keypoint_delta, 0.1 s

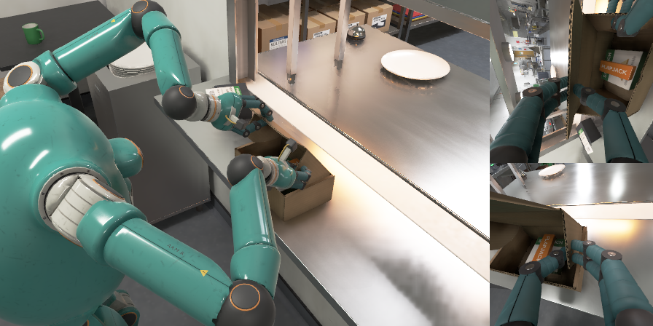R 120 694 842, 54 53 65, 71 14 -70, 0, tips 0 -8 145, 12 6 145, -12 7 146. L 38 595 925, 77 46 45, -39 89 -24, 0, tips 0 10 145, 12 -6 147, -12 -6 147. Base. Camera 1737, -1 62 78, 100 1 0

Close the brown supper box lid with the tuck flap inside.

R501499500500500501500500501t500526484i500486494m500483492 L490530493513468509509466506t500479488i500520489m500520489 B500500500
